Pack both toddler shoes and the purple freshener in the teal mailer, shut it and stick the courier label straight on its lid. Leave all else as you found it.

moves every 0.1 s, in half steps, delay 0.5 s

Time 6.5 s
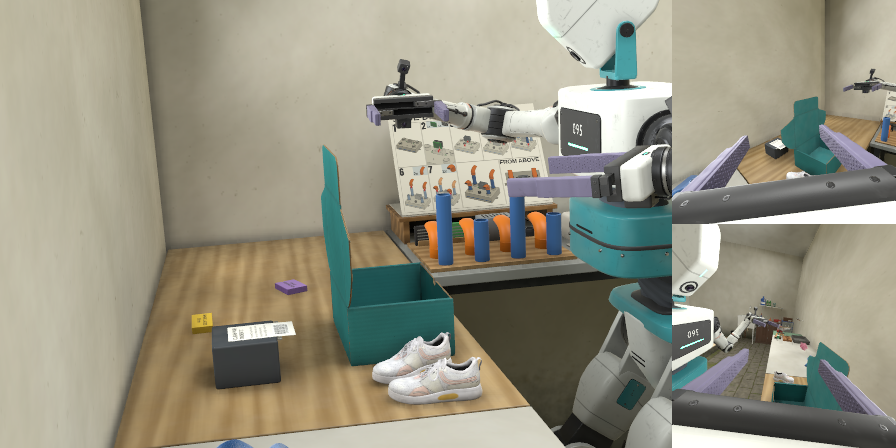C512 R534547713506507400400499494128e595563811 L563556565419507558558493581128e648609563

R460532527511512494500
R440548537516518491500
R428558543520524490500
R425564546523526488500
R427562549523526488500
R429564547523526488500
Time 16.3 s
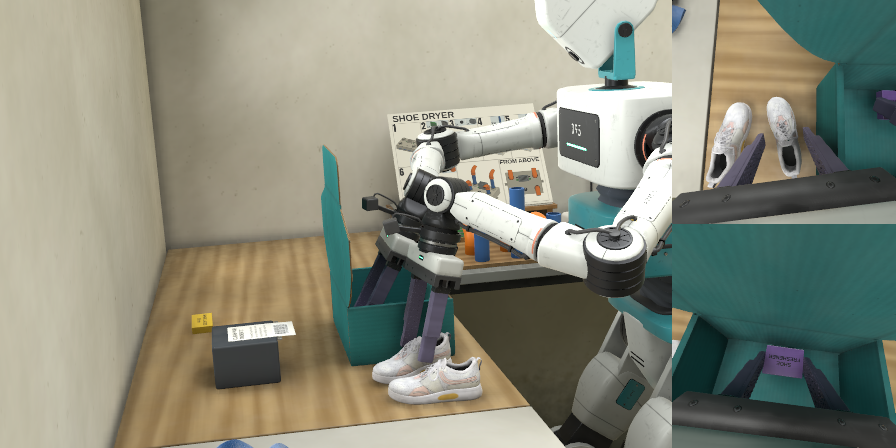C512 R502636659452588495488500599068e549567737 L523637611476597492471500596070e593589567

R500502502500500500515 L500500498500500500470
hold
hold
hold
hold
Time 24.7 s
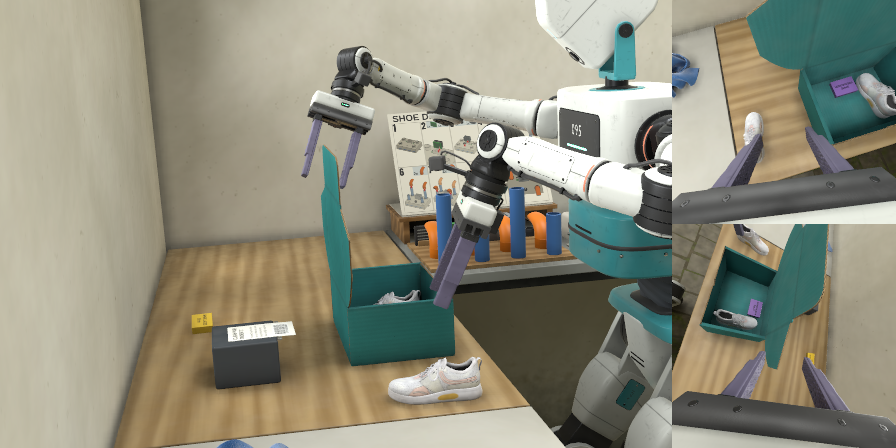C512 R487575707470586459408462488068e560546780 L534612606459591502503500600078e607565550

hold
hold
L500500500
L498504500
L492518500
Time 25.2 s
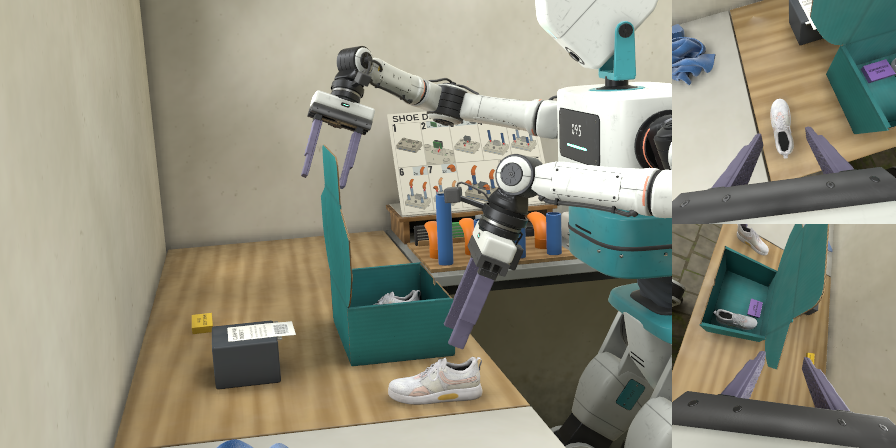C512 R487575707470586459408462488068e560546780 L536621586459591501504500600078e626564544

L484536501
L475554501500498500500
L469564500
L471562500500498502500
L476550499
L480538500
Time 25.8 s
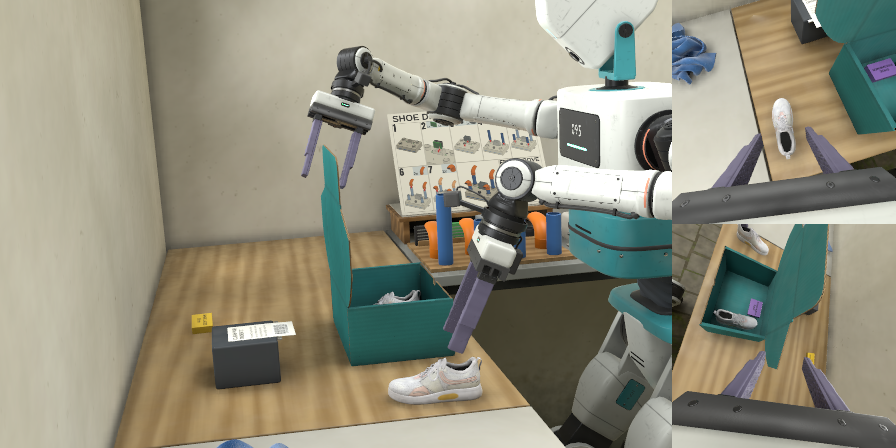C512 R487575707470586459408462488068e560546780 L536623586459591501503500600078e626564544

L486530499
L492516500e494498501
hold
hold
L502500500500500500462
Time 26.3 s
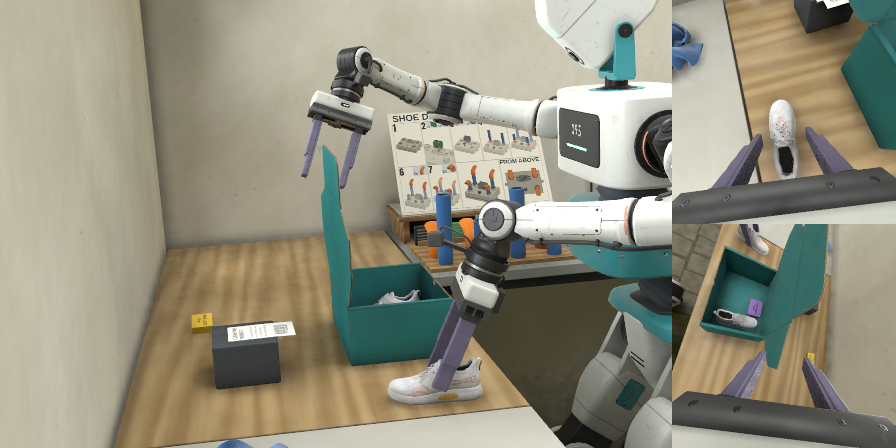C512 R487575707470586459408462488068e560546780 L528638586459591501502500600078e620570546

hold
hold
hold
hold
hold
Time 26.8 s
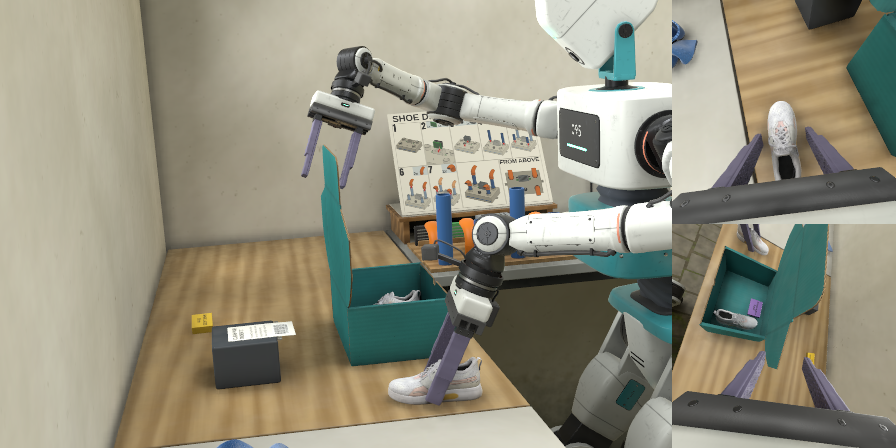C512 R487575707470586459408462488068e560546780 L526642586458591500502500600078e618571547

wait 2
L500476500
L500448500
L502422500
L504408501
L505402503
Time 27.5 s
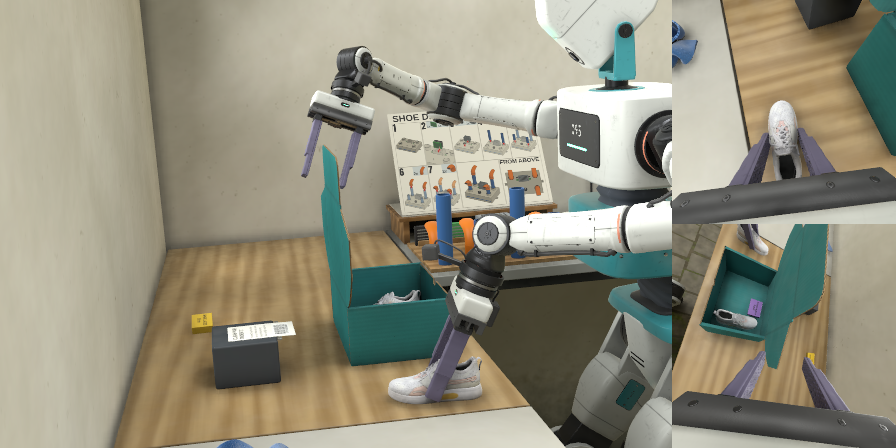C512 R487575707470586459408462488068e560546780 L527642586458591500502500600051e618571547

L504404511500498498500
L498424538500494498500
L492450570500492500500
L487474587500490500500
L483490595500488500500e414502540
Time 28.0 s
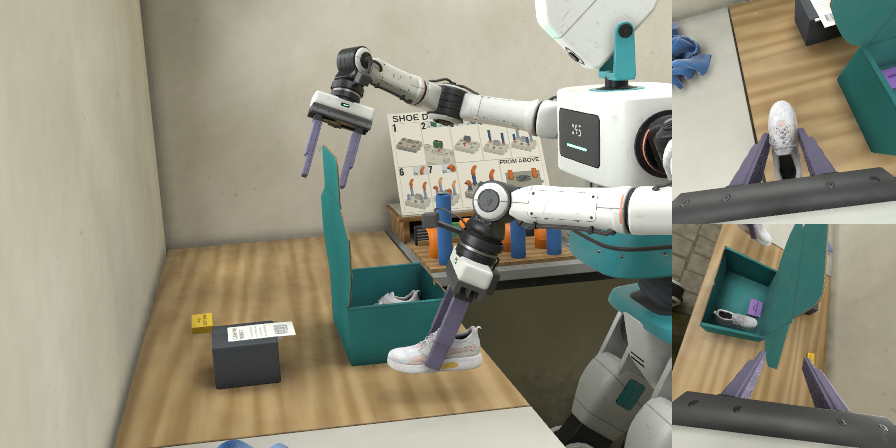C512 R487575707470586459408462488068e560546780 L527627586458591500502500600051e619567546

L478500598500490500500e416502544
L474502599502494500500
L470502596502496500500
L468500596500496502500
L468500596500496502500
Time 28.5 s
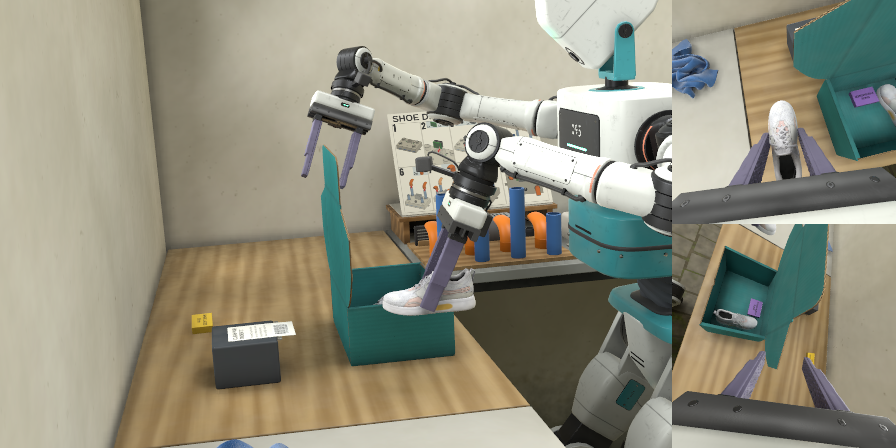C512 R487575707470586459408462488068e560546780 L526609599459591498496500600051e607565550

L470502590
L478512569
L486518548502500500500
L495514525
hold
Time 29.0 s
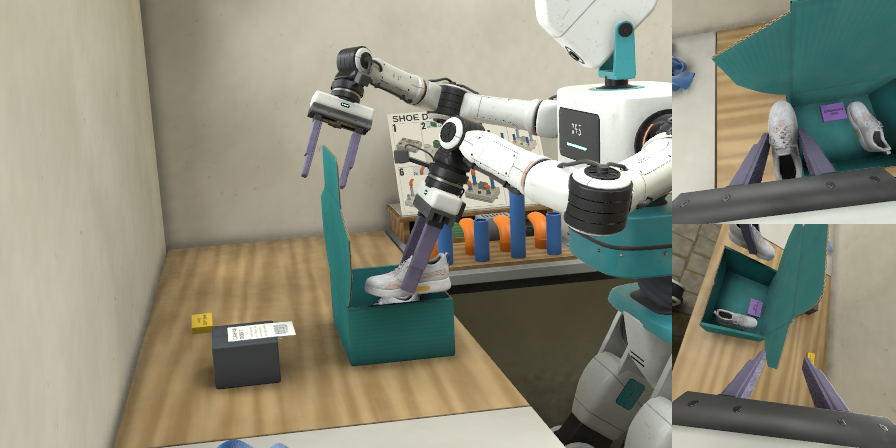C512 R487575707470586459408462488068e560546780 L520609626459591495489500599051e584566566

L500500500
hold
L500504500
L500528500
L500556500
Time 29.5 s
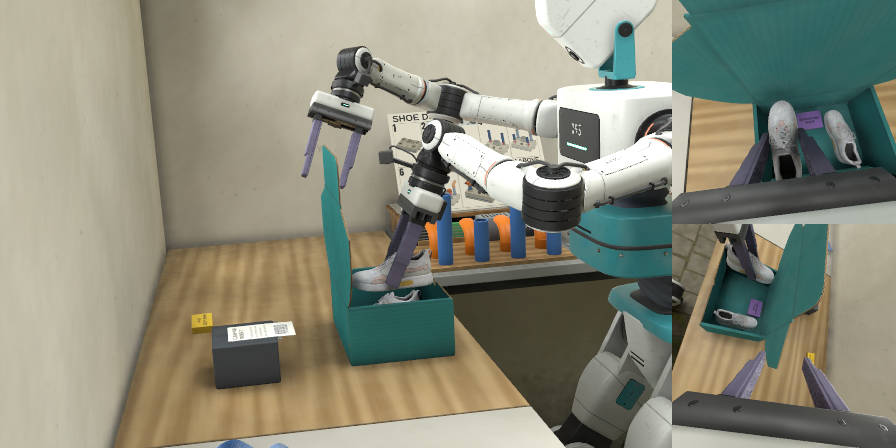C512 R487575707470586459408462488068e560546780 L515612643459591495488500599051e574567580

L498580500
L500594500
L500586500
L500566498e505524503
L500548498
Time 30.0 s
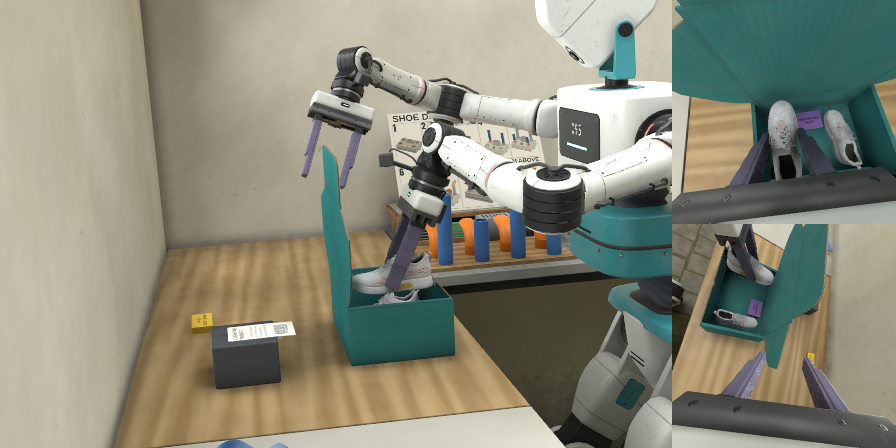C512 R487575707470586459408462488068e560546780 L515615643459591495488500599051e574568580

L500534500500498500512
L500518500
hold
hold
hold
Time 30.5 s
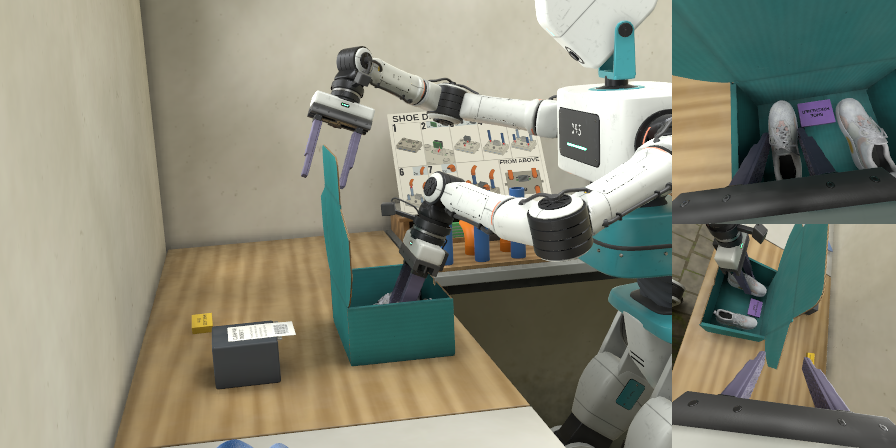C512 R487575707470586459408462488068e560546780 L514636643459591495488500599051e577578580

hold
L500472500
L500442500
L504418499
L509406496
L512398490498502500500
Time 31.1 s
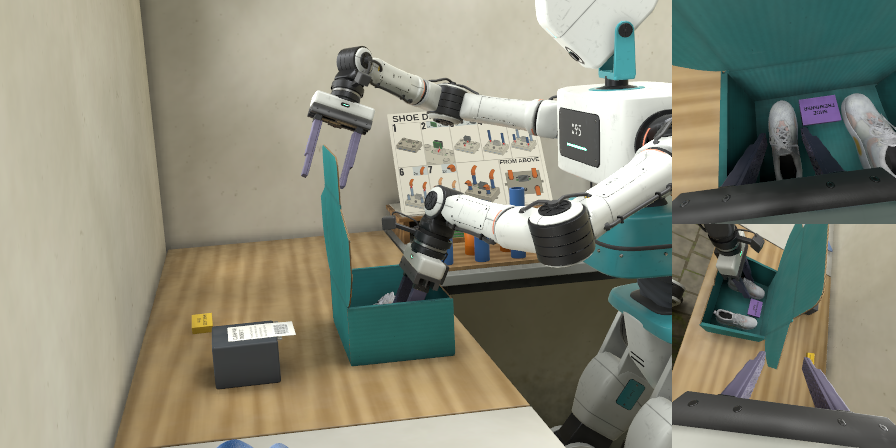C512 R487575707470586459408462488068e560546780 L514641643459591495487500599063e577580580

L515400485498506502505
L511416474497516504500
L506434462495528505500
L500452457493534505500
L496462458493534507500
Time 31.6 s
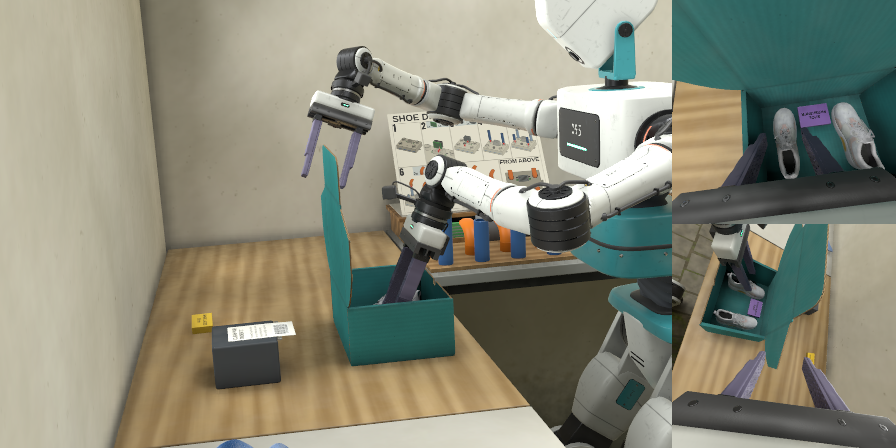C512 R487575707470586459408462488068e560546780 L515625642459591495487500599063e576573579

L496466460493534507500
L498466461493536507500
L496466458493536507500
L496466458494534507500
L498466461494534507500
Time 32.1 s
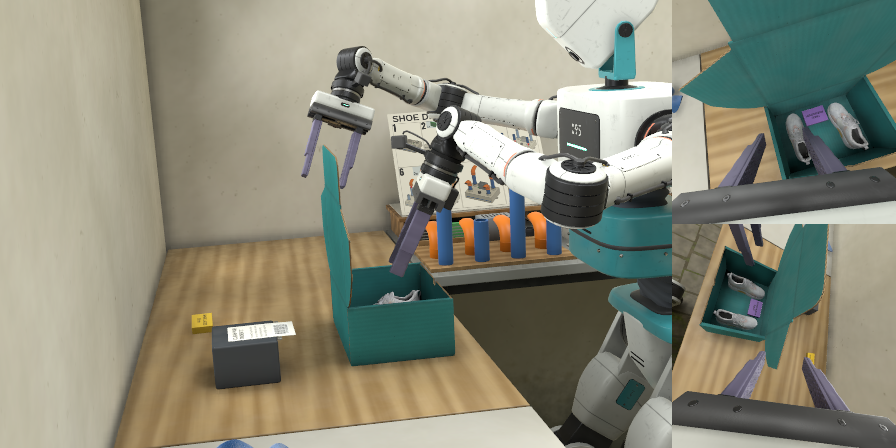C512 R487575707470586459408462488068e560546780 L518604634455589500506503600068e581564570

L498466461493536507500
L498466459493536507500
L498468459493534507500
L498468459493534507500
L498468461493536507500
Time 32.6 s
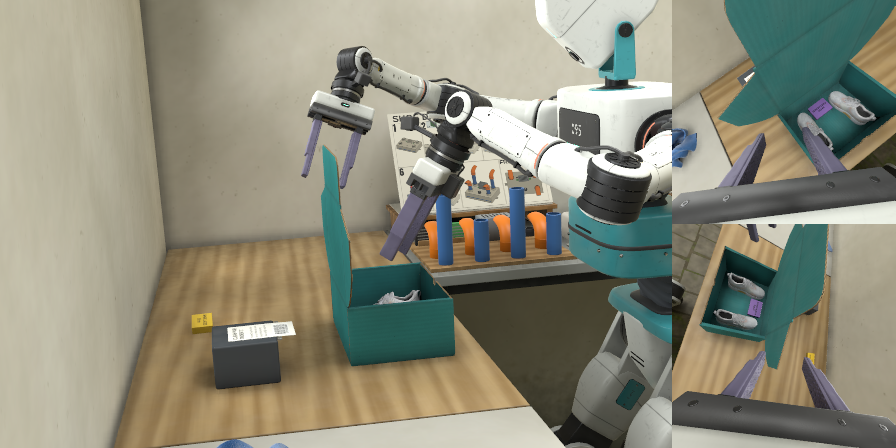C512 R487575707470586459408462488068e560546780 L516594623450586510538511592068e592561559

L495470464493536507500
L490476469493534507500
L483482474493534507500
L475488481494536509500e491494502
L465494489494536509500
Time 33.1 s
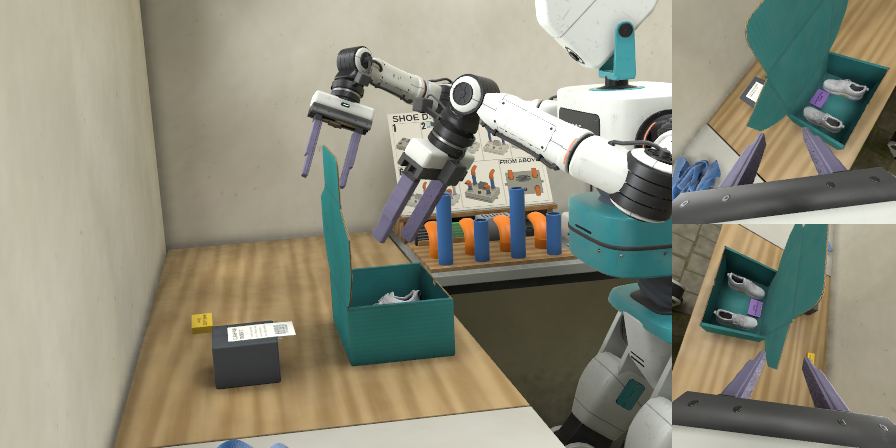C512 R487575707470586459408462488068e560546780 L516585612450584521565520573068e602559553

L461500492493534507500
L460504498493534507500
L459504500492534509500
L465506499493528507500
L474504499495520505500
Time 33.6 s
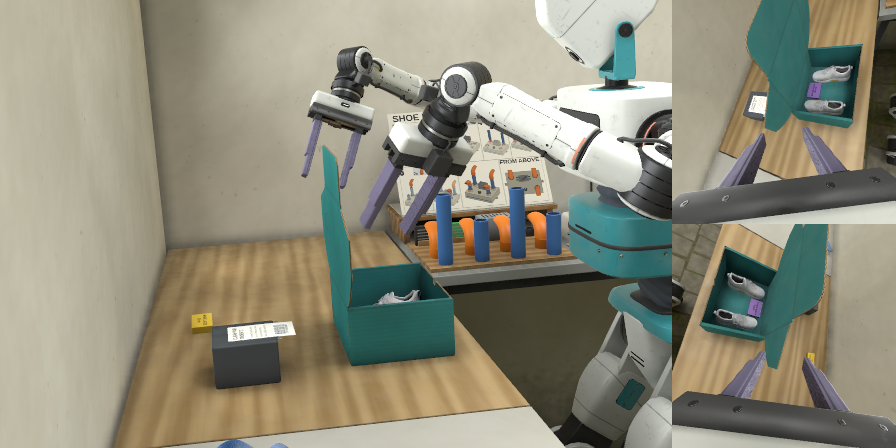C512 R487575707470586459408462488068e560546780 L512579604454582533584529546068e603558552

L486502499
hold
hold
R503512496499500496500 L501510506501500496500
R506526491500500490500 L504524513502500490500
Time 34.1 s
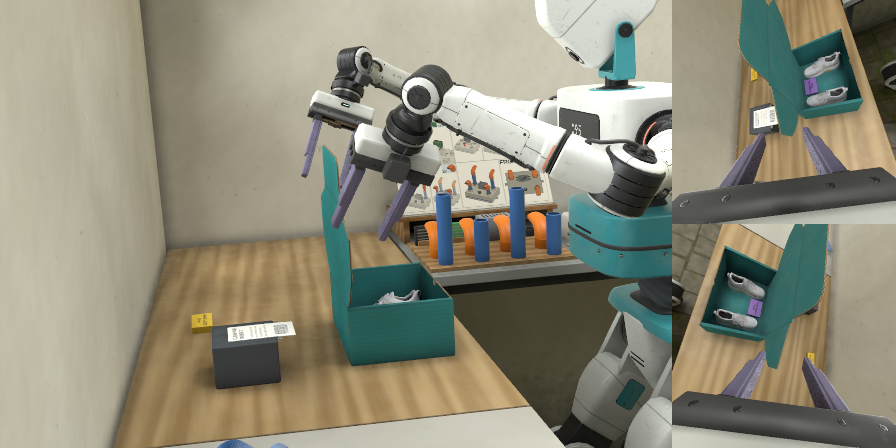C512 R487575707470586459408462488068e560546780 L502579603460582542592536516068e593558558

R511538488503500486500 L506536520501500486500
R513544484503500484500 L508542522501500484500
R515542485503500486500 L510540522503500486500
R516536489502500488500 L508534520502500488500
R516528491502500490500 L509528514502500490500
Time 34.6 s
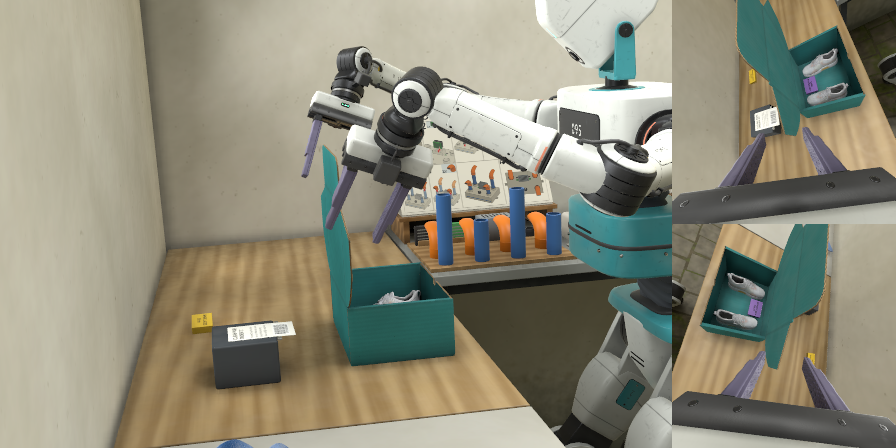C512 R487576707471586458408463488068e560547780 L500580604462582543592537512068e591558560

R513522495500500492500 L508522512502500492500
R507512497 L505512507
R502504500
hold
R500500500502500500460 L500500498500500500460
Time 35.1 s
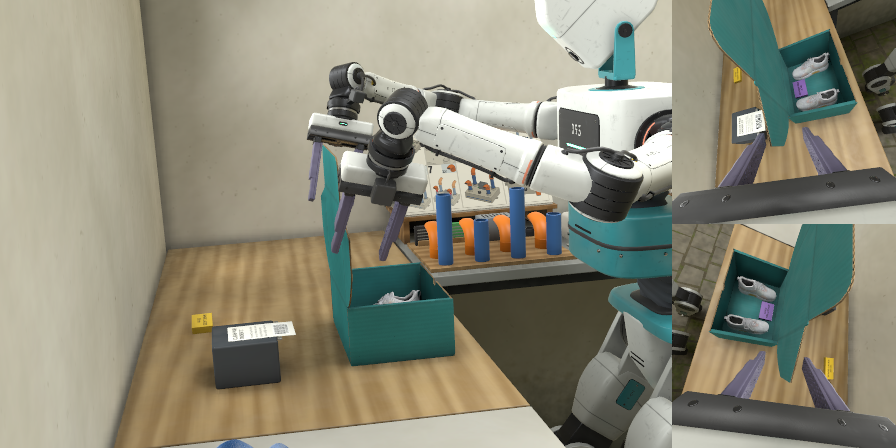C512 R491587703482590460404476488068e557550776 L502590609473586544596524512068e588560562

R500500500500500500460 L500500500500500500460
R500498500500500500460 L500500500500500500460
hold
R500500500500500500460 L500500500498500500460
R500502500500500500461 L500500500500500500472
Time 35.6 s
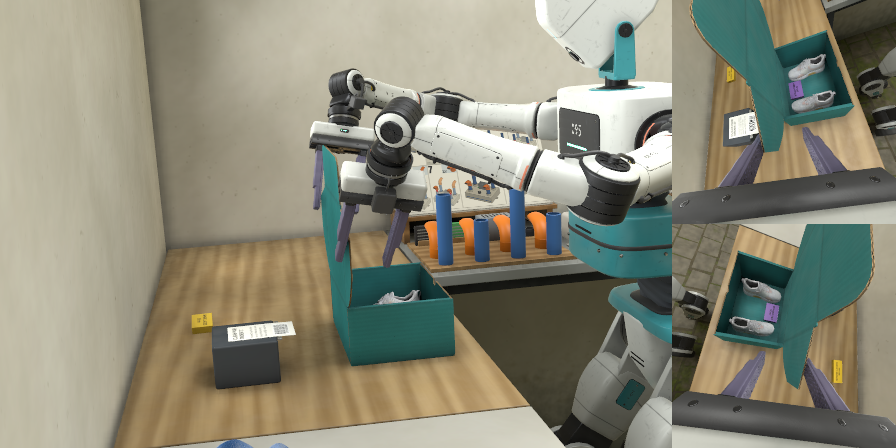C512 R493590702486591460403479488068e557551776 L503593611476586545597521512068e588561563

R500500500 L500500500500500500500
hold
R500500500500502500500 L500500500
R504500499498508500500 L504500501502492500500
R506500499496516499500 L510502502504484501500
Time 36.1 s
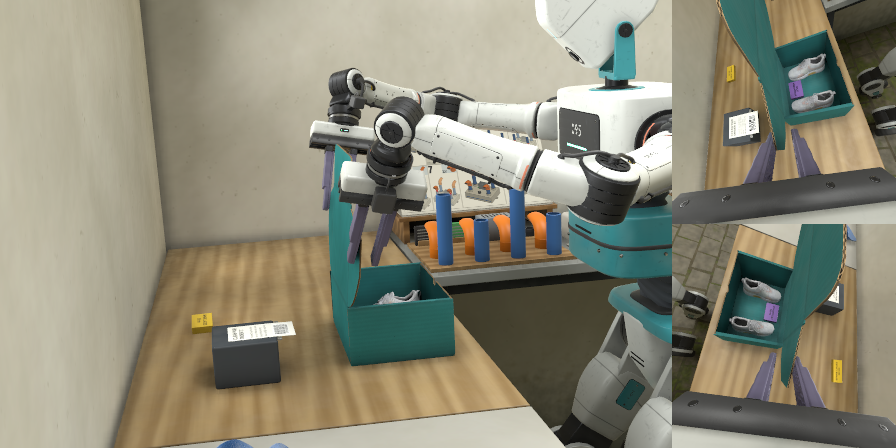C512 R493590702486591460403479488028e557551776 L503594611476586544597521512028e588561563

R511500498496524499500 L514504503504476501500
R513502498495532497500 L517504506506468499500
R515502499493536496500 L519504508507464497500
R515502497493536496500 L520504510507464497500
R513502495495536497500 L520504512509464498500
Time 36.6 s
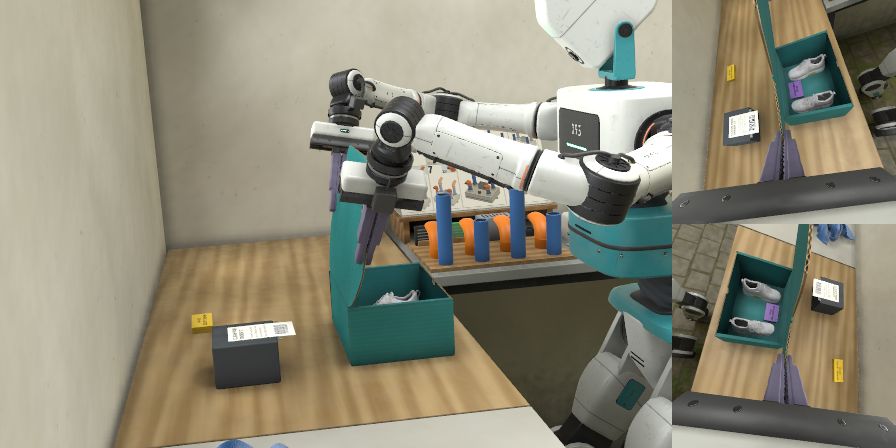C512 R493590702485591460403480491002e557551776 L504594611475586544597520515002e588562562

R513502495493538496500 L518504512507464497500
R514502493493538496500 L517502516507464497500
R514500493495536495500e504486503 L515504515507464497500
R512500490495536495500 L515502517507464497500
R512500490495538497500 L515502517507464497500
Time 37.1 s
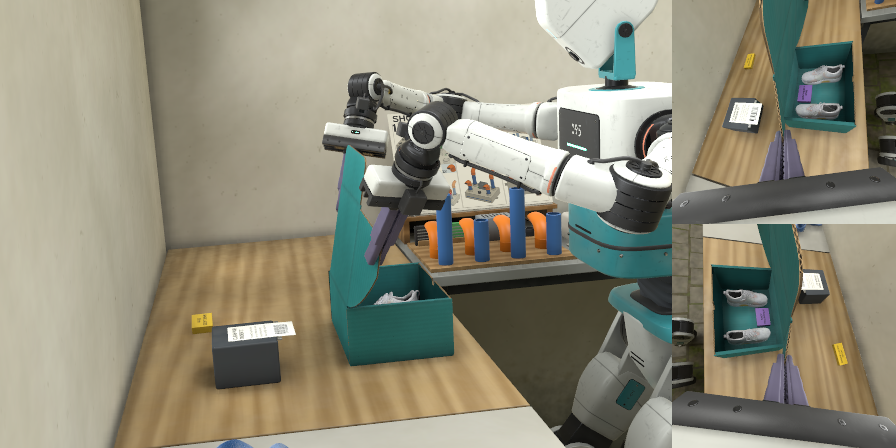C512 R496591702475589461404482520002e561552782 L508594612462584540588519544002e598564556

R512500490495538497500 L513502519507466497500
R511500488495536497500 L511502518507466497500
R509502487495536497500 L510502520507464497500e482492511
R509500487495536497500 L510502522507464497500e474492515
R509500486495536497500 L508502522506464499500e470496518
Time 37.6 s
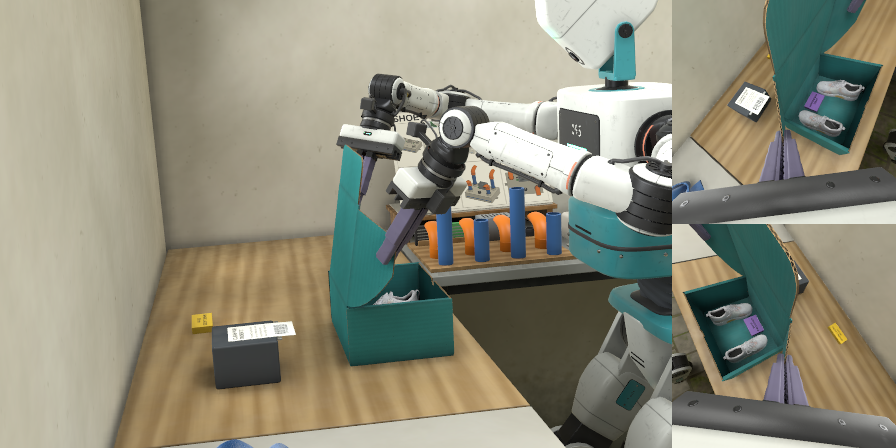C512 R500591700465587466417487554002e563550785 L513595616451582530567513573002e602564553

R509500486494538499500 L506502522506464499500
R509500486494538499500 L505502524506464499500
R507500485494536499500 L503502523506464499500
R505500485494536499500 L502502523506464499500
R506500483494536499500 L502502523506464501500
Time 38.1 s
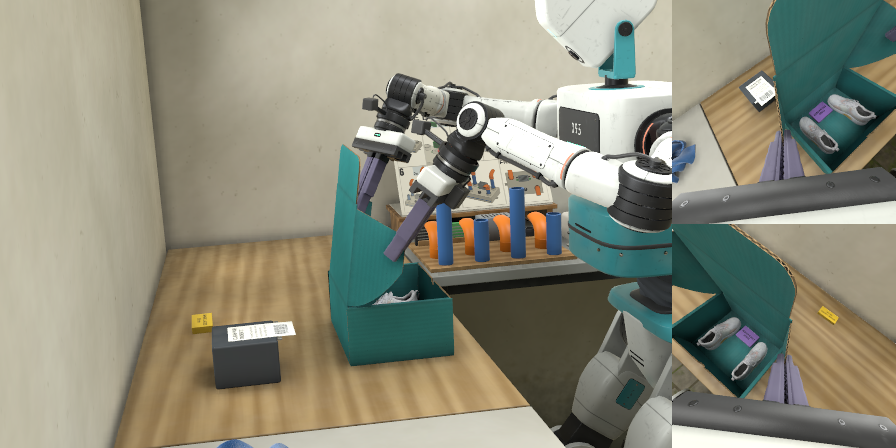C512 R503591697456587476440492580002e561548781 L516595621444581516538508592002e599563555

R507502483493536503500 L502504523505466503500
R511504486494534507500 L503508523504468509500
R516510491493526515500 L511514518503476515500
R521516498494514521500 L516520511500486522500
R524518503497504526500 L519524506497496526500
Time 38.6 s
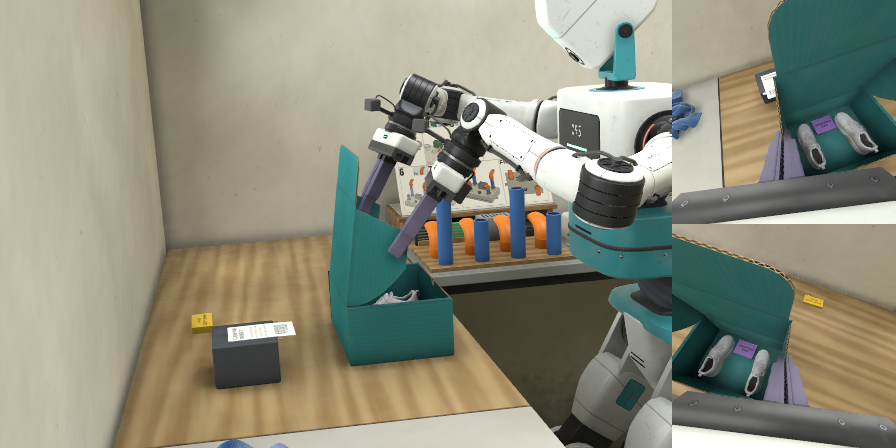C512 R505592693451586488472498596002e557546773 L517596628440580500503503600002e588563563

R524520505499498526500 L520526500495504524500
R519522506500494522500 L517526497496508522500
R515518505502492519500 L515522497494508517500
R511512504502494513500e502502509 L511514498496504511500
R505506503501498506500 L506508499499502504500
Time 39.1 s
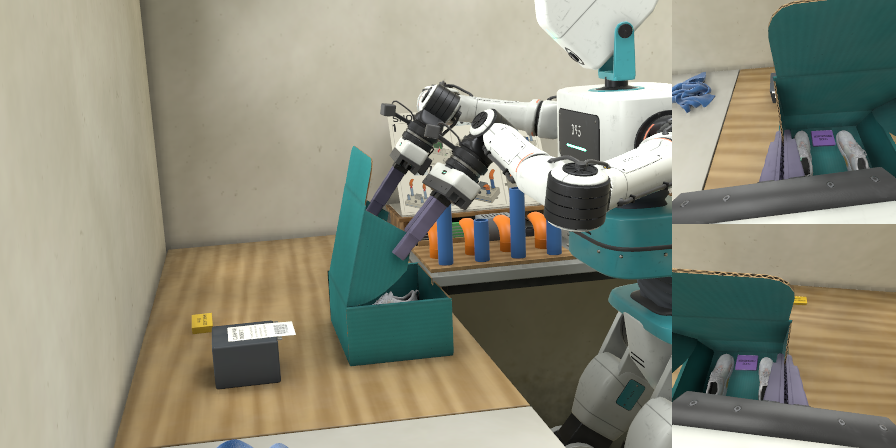C512 R508594690439579496497503600002e554546767 L519598633432572486478498597002e581566570

R502502500
hold
L500502500500500500500
hold
hold
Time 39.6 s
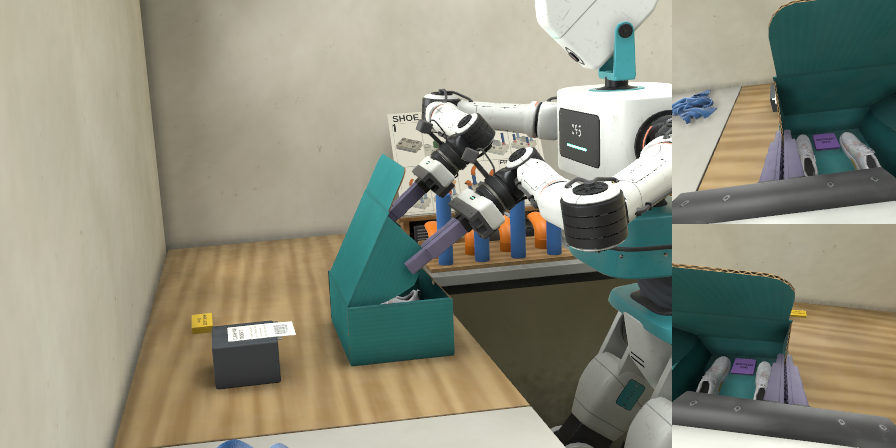C512 R513599691424565492492502600002e555550771 L523604632418556487483498599002e586572566

R500500500500500500526
hold
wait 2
R502496500500500498500
R516480503504498493500
R531460508507494485538
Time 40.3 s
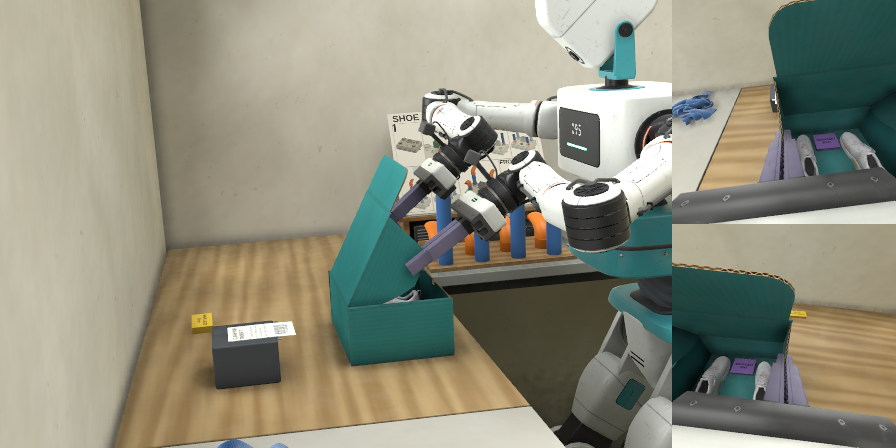C512 R513599691424564492491502600002e555550771 L523604632418556487484498599002e586572566

R542440515508488479500
R544430517510482480500
R519440516513474488500
R491458514513468496500
R476466516510466502500
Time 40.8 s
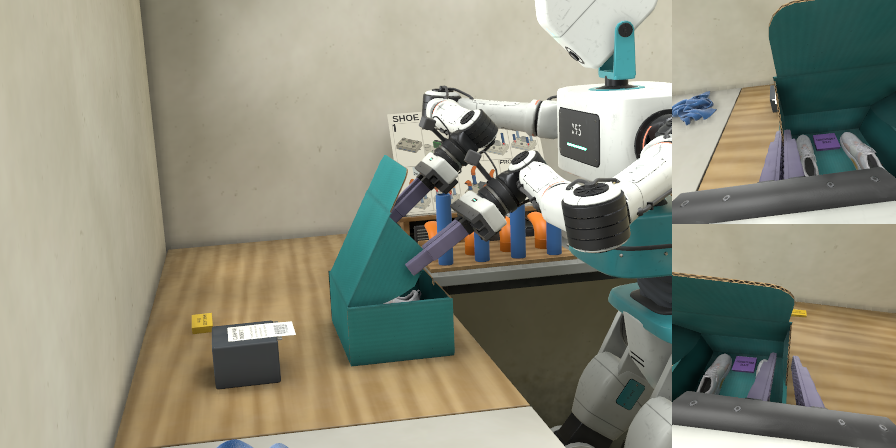C512 R516596691426567492490501600038e555548771 L523604632418556488484498599002e586572566

R473468515509466506500
R473468515509466506500
R474468515509466504500
R474468515509466504500
R475470513511466506500
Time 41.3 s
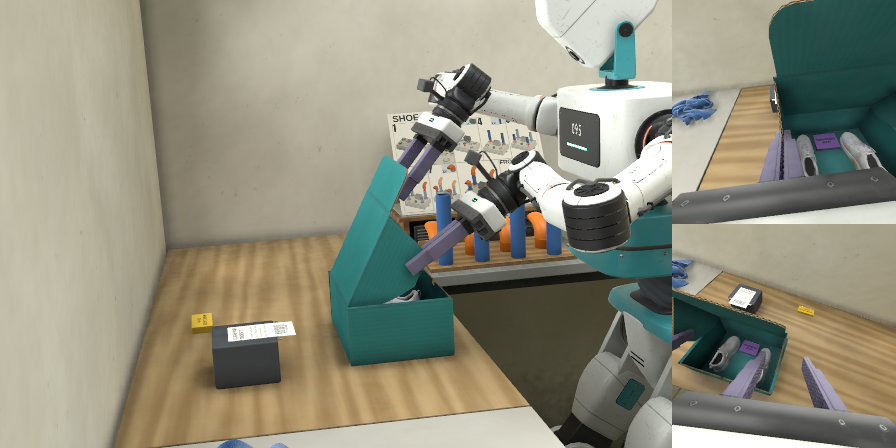C512 R520581696437576484468493594066e561540779 L523604632418556488484498599002e586572566

R475470513511466506500e518500522
R477470514509466506500e517494516
R478472506509466504500e507500507
R478476496510466502500e495500495
R479480483512466502500
